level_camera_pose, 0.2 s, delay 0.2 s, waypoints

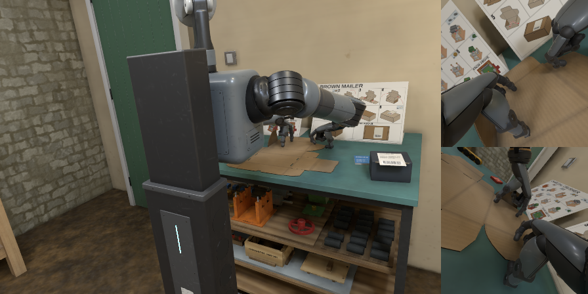R 439 476 1353, -9 98 15, -57 -18 80, 29, tips 17 16 108, 27 77 109, 6 44 75, -13 40 66. L 289 460 1430, -1 100 -2, -54 -2 -84, 54, tips 17 2 124, 28 -94 125, 6 -44 75, -13 -40 67. Base. Camera 482, -3 30 95, 99 10 0
R610619588491598515443482580029t500500500i500500500m500500500r500500500 L572615608499600498446498416054t500500500i500500500m500500500r500500500 B500500500

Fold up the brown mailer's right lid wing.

R610617587490598515444482581029i500500499 L572614607499600499445499416055i501500500 B500500501
